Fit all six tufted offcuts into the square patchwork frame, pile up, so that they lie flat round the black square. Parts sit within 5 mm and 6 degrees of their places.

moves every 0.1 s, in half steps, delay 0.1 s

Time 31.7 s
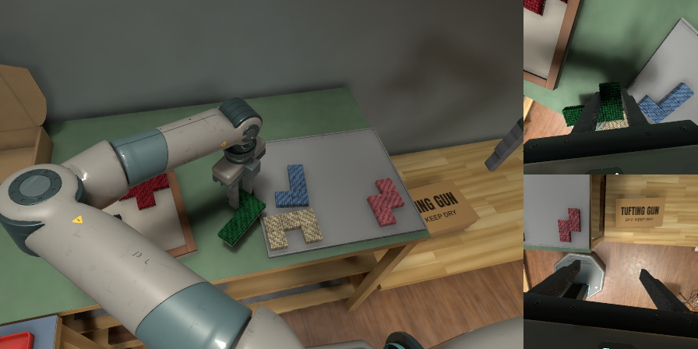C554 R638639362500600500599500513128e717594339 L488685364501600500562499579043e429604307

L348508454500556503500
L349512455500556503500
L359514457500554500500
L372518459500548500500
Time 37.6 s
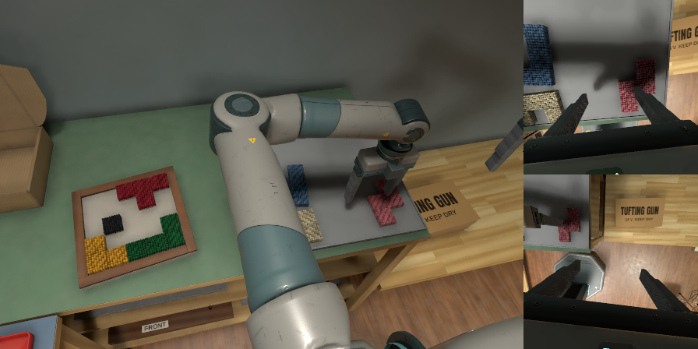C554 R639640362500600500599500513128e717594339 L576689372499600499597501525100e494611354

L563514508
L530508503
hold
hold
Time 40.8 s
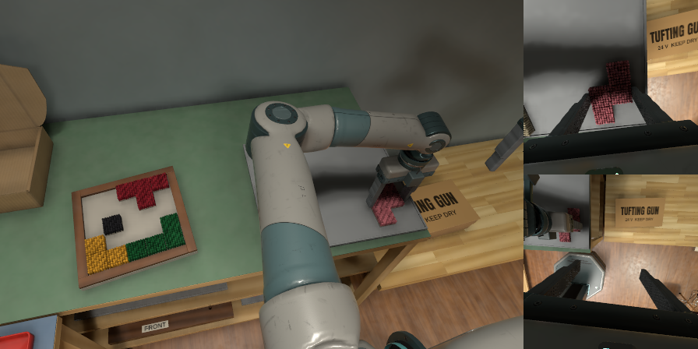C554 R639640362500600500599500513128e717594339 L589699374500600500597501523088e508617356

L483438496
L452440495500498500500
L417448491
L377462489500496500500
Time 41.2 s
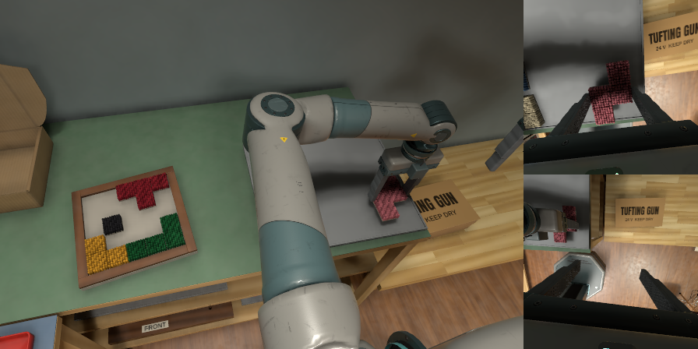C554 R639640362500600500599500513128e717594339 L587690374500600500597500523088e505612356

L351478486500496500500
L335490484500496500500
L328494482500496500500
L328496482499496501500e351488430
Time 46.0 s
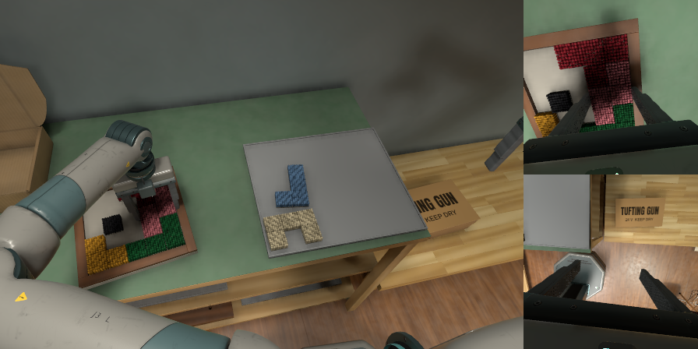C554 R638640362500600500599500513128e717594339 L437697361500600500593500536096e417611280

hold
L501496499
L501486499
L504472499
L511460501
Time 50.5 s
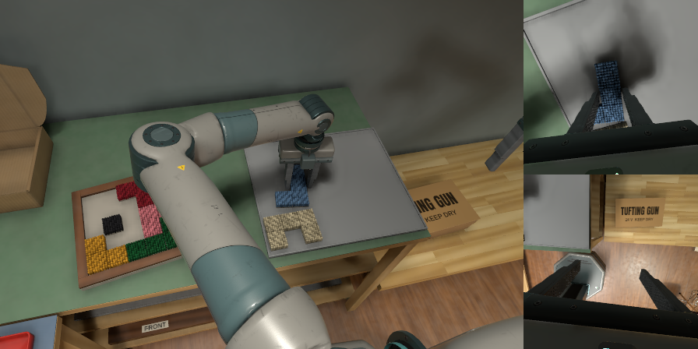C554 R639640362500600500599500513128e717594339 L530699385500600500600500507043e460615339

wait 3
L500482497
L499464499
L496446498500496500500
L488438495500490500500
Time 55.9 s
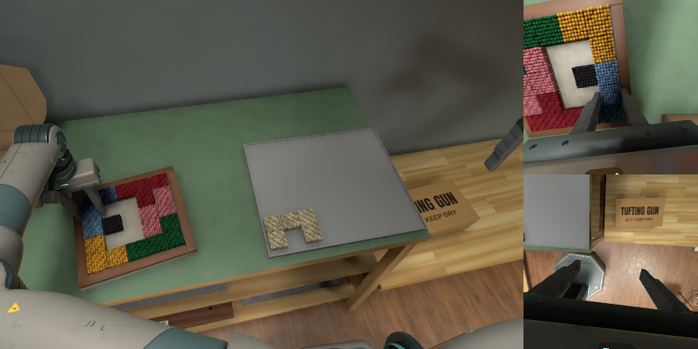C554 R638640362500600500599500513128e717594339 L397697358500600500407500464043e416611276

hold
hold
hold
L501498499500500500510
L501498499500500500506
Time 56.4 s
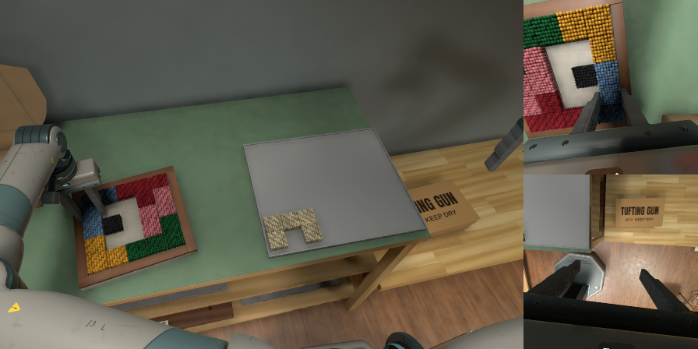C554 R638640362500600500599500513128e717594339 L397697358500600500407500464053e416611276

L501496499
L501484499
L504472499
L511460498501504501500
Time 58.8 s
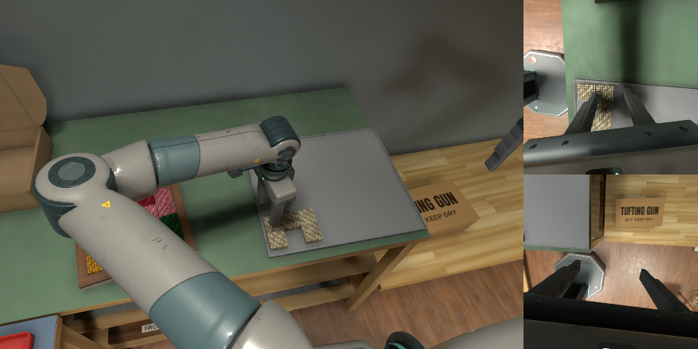C554 R639640362500600500599500513128e717594339 L514690357499600500465500594056e439610320

L570514497501528499500
L536508498
hold
hold
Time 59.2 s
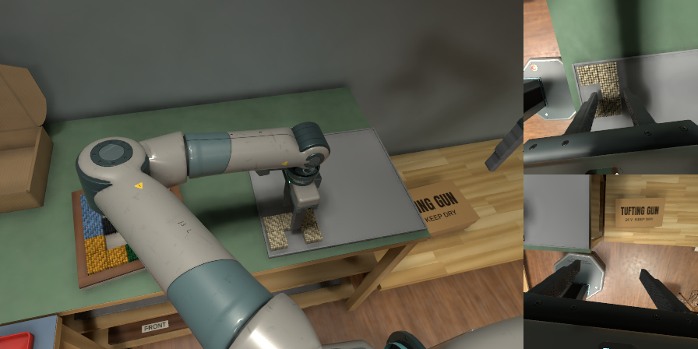C554 R639640362500600500599500513128e717594339 L523692357499600500476499597056e445612327

hold
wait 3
L496500498
hold
hold
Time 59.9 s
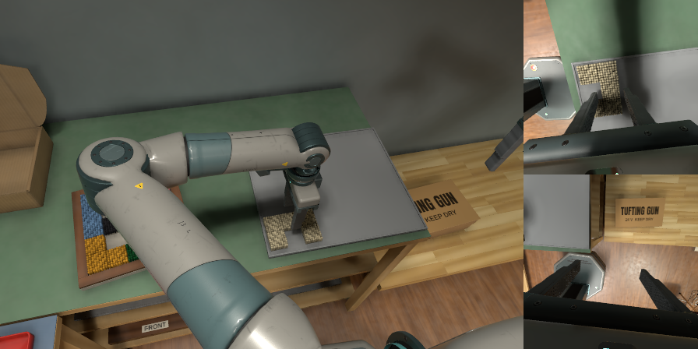C554 R639640362500600500599500513128e717594339 L523692357500600501476499597056e445612327

L497500497
hold
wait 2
L499512499
L500526500
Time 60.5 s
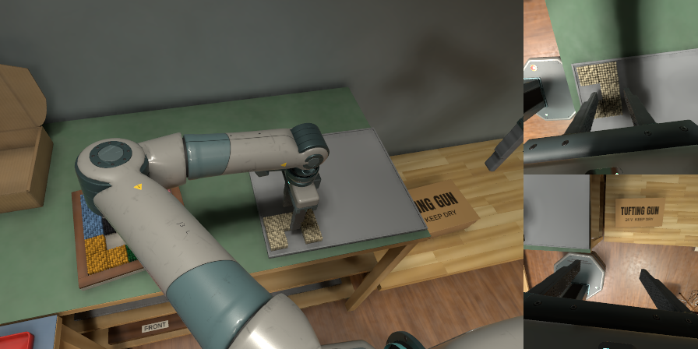C554 R639640362500600500599500513128e717594339 L523692357500600501476499597056e445612326

L500534500
L499532499
L499520499
hold
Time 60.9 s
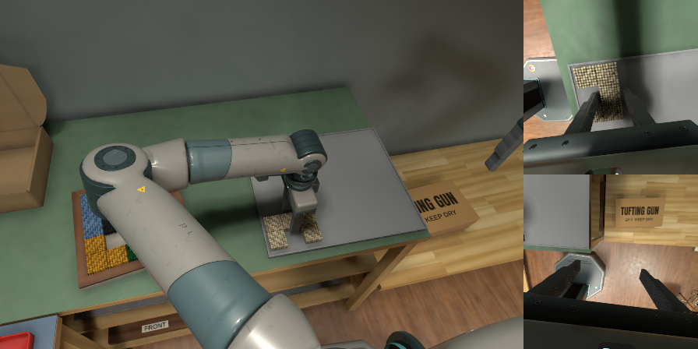C554 R638640362500600500599500513128e717594339 L523698357500600500476500597056e445616326

hold
hold
L500498497500500500477
hold
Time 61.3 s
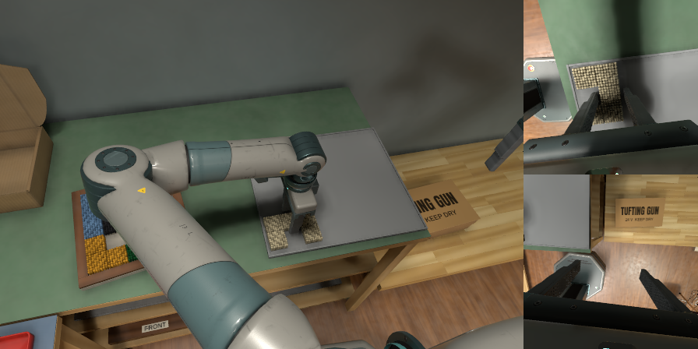C554 R639640362500600500599500513128e717594339 L523698357500600500476499597043e445616326

hold
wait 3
L499482499e499482501
L499464499
L496446498500502500500
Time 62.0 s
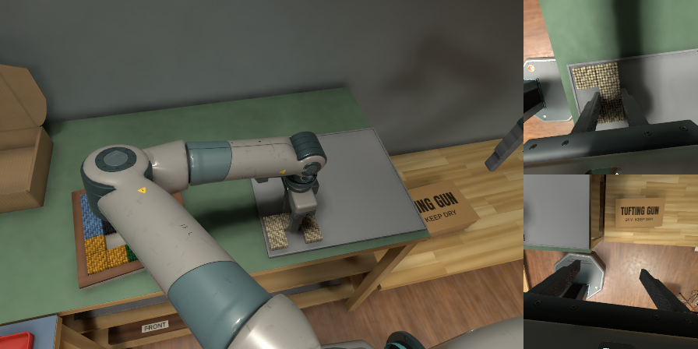C554 R638640362500600500599500513128e717594339 L523698357500600500476500597043e445615326

L487438498500506500500
L459440496500518500500
L425448497500530500500
L387464497500544500500
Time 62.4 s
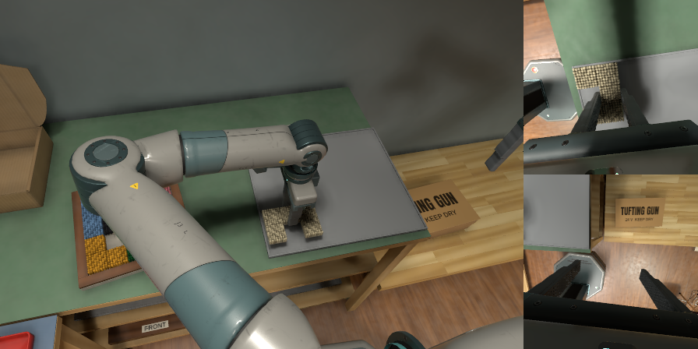C554 R639640362500600500599500513128e717594339 L519688357500600501482499598043e441608322

L363478494499554499500
L347490495500560500500e422492390
L343496493499564501500e429494389
L342498494500564503500e442490391
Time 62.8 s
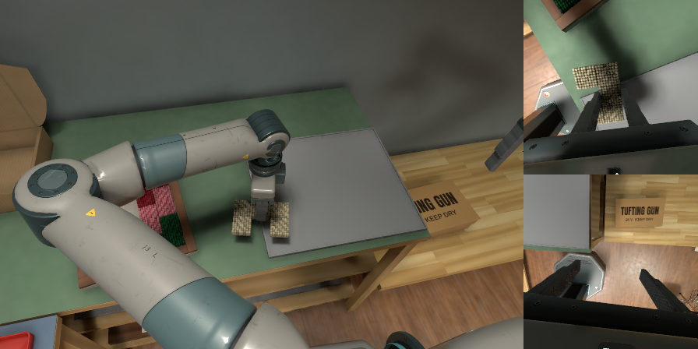C554 R638640362500600500599500513128e717594339 L501684357501600500507500600043e430607309

L342498494500566503500
L343498496501566501500
L342498494501566501500
L342500494501564501500
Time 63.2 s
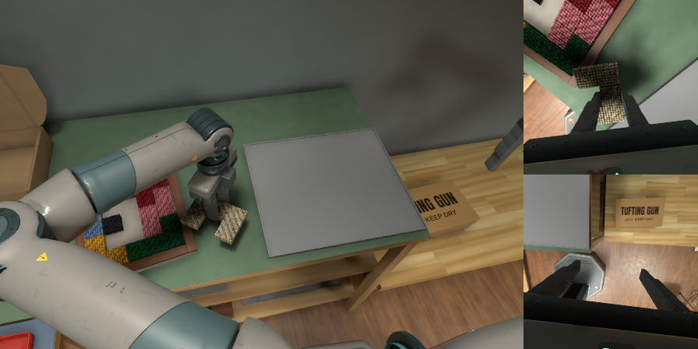C554 R638640362500600500599500513128e717594339 L471684356501600500547500588043e419606287

L342500494501564501500
L342504494500564503500
L345510495500564503500
L353516495500562503500
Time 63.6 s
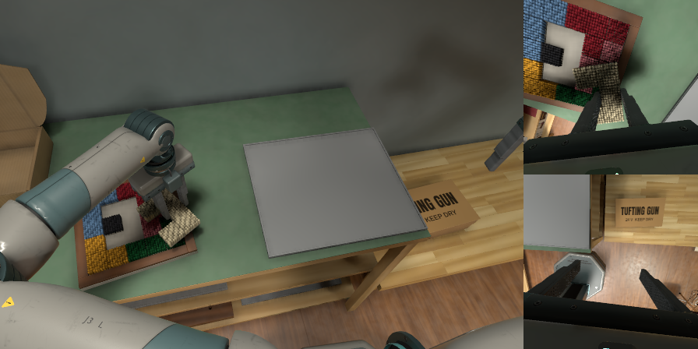C554 R638640362500600500599500513128e717594339 L448685356501600500572499569043e416607277

L366518494501556501500
L400516496501542501500
L435512497501528501500
L469506498
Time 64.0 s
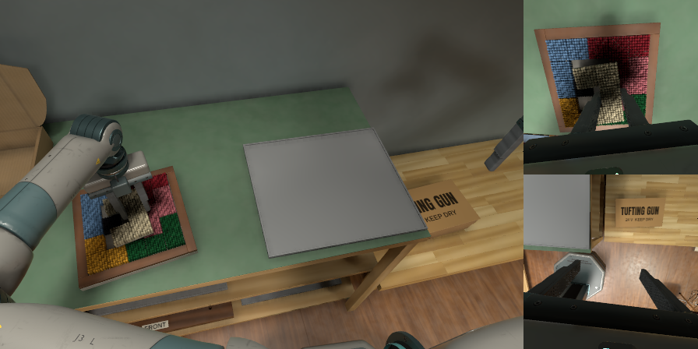C554 R638640362500600500599500513128e717594339 L424688355501600500591499541043e415608270

hold
hold
hold
hold
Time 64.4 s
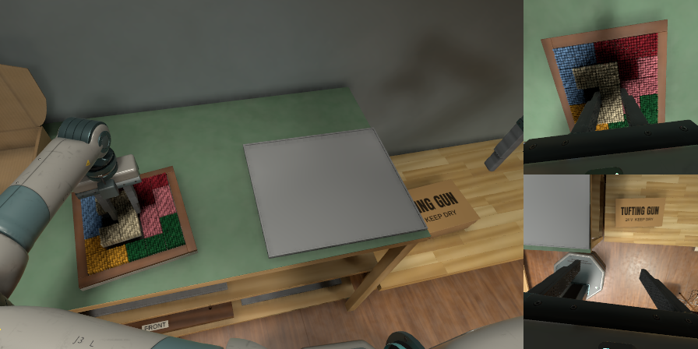C554 R638640362500600500599500513128e717594339 L421689355500600500593500537043e415608270

hold
hold
L506496500
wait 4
L503506497e500496506
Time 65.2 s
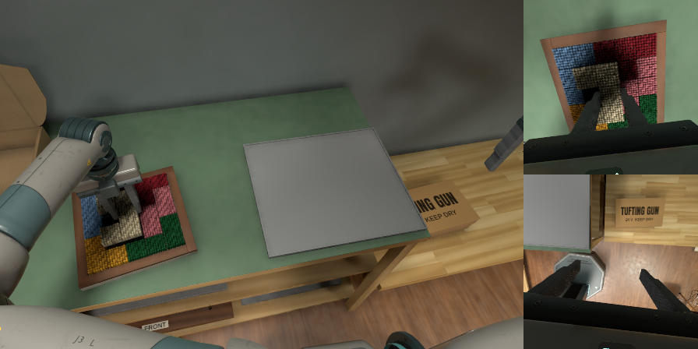C554 R638640362500600500599500513128e717594339 L422689355500600500593500537043e415608271

L503514497e501498507
L503520497e501500507
L501522499
L501522499
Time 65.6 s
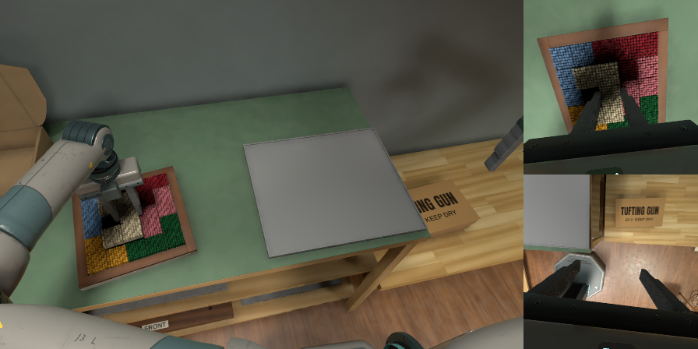C554 R638640362500600500599500513128e717594339 L422691355500600500593500537043e415608271

L500522497
hold
hold
hold
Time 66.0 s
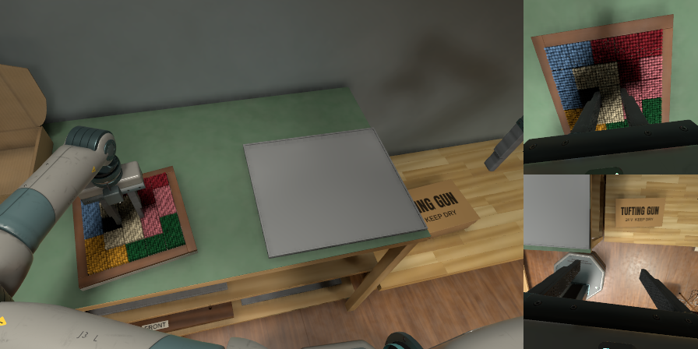C554 R638640362500600500599500513128e717594339 L422695355500600500593500537043e415609271

L501498499
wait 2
L501498499500500500510
L501498499500500500506
hold
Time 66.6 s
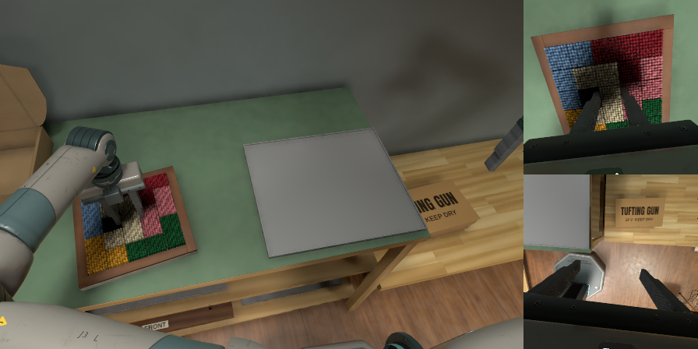C554 R638640362500600500599500513128e717594339 L422695355500600500593500537053e415609272

hold
L501494499
L501490499
L501486499
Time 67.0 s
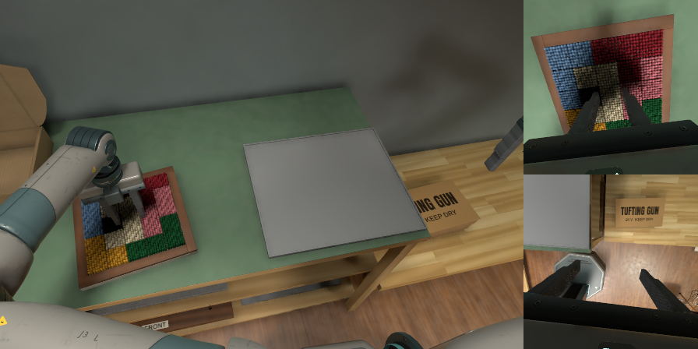C554 R638640362500600500599500513128e717594339 L422695355500600500593500537049e415609272

L501486499
L501492499500500500469
L501500499
L501508499
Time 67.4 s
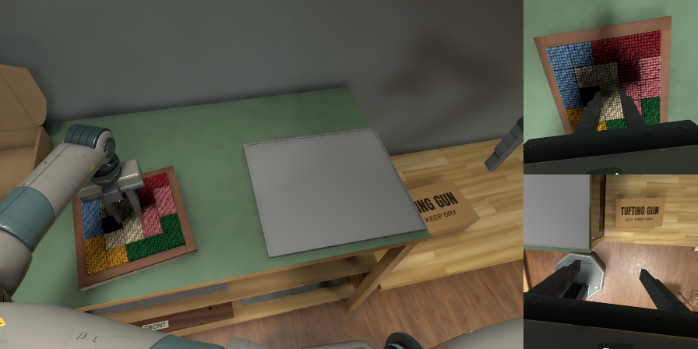C554 R638640362500600500599500513128e717594339 L422693355500600500593500537022e415609271

L501512499
L500510497
hold
hold
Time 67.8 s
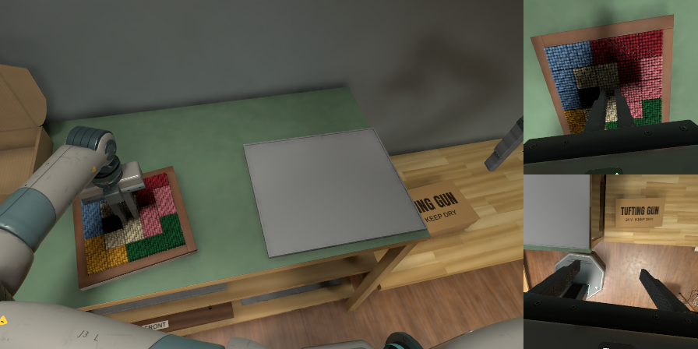C554 R638640361500600500599500513128e717594339 L422695355500600500593500537018e415609272

L500484497
L503466497
L510440499
L524422500501500501540
L551408503501502501540
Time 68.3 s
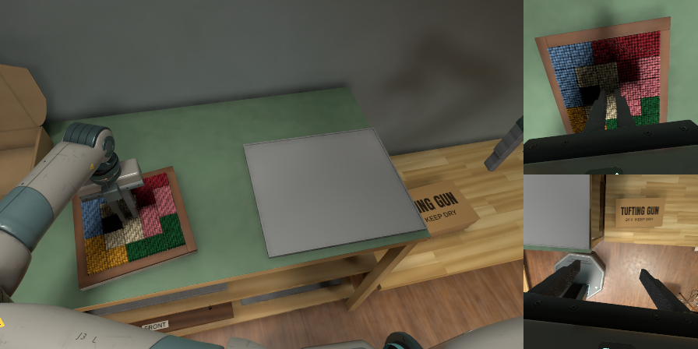C554 R638640362500600500599500513128e717594339 L423689355500600500593500537019e415608271

L576404504500502500540
L599406508500500500540
L613410509499500499540e509470537
L616420509499500499540e512470546
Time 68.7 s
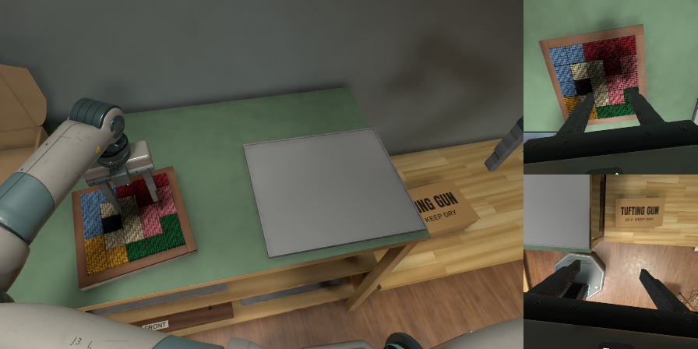C554 R638640361500600500599500513128e717594339 L432676356500600501593500537088e415605272

L609432507e513472547
L589450503e515476546
L566464502e512484537
L540480499
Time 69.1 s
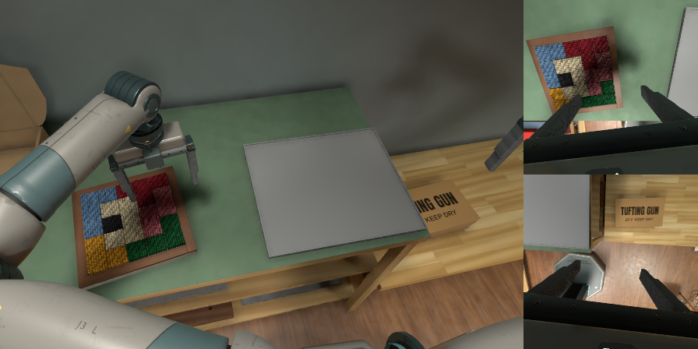C554 R638640362500600500599500513128e717594339 L452664358500600500593500537128e418600280

L521488500500500500500
hold
L501498499
hold
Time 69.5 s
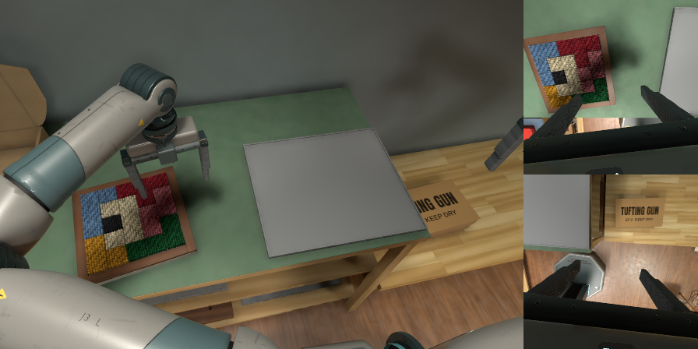C554 R638640362500600500599500513128e717594339 L455662358500600500593500537128e418599281

hold
hold
hold
L500498497
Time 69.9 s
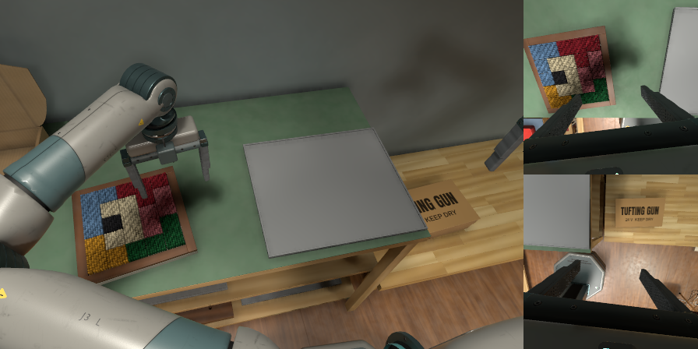C554 R638640362500600500599500513128e717594339 L455662358500600500593500537128e418599281

hold
hold
L500498497
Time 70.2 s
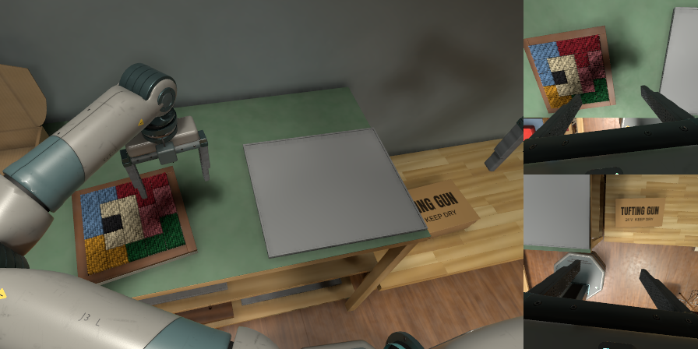C554 R638640362500600500599500513128e717594339 L455662358500600500593500537128e418599281

done
